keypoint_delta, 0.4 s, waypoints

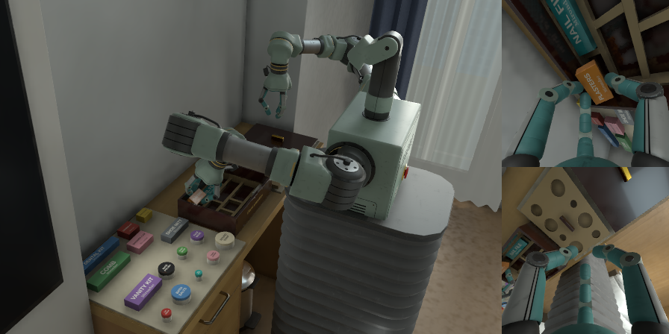R 124 758 1603, 0 100 0, 100 0 -9, 26, tips 0 -21 147, 18 10 147, -18 10 147. L -130 904 1306, -45 87 21, 78 50 -37, 27, tips 0 40 147, 10 -6 147, -10 -6 146. Base. Camera 985, 3 52 85, 100 -5 0

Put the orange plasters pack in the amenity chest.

R500500500496500501505500500t500499500i500500500m500500500 L501513499496498503503503499t500499500i500500500m501501500
